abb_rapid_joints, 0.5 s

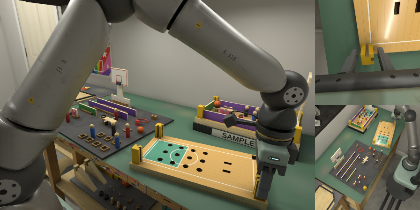R joints 28 28 -26 98 15 56 -162, 392 -383 904, 0 0 -100, 97 23 0, 43. Torso joints 427. Base. Camera -36 -403 1221, 76 56 -33, 60 -80 1
MoveAbsJ [27.8,28.4,-25.9,98.4,14.5,56.5,-162.1], vmax, fine, tool0;
g_MoveTo 42.5;
Set_torso [426.8];
Set_base [0.0,0.0,0.0];

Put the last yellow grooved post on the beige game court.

MoveAbsJ [27.3,26.4,-26.2,97.6,13.4,58.9,-161.0], vmax, fine, tool0;
g_MoveTo 42.4;
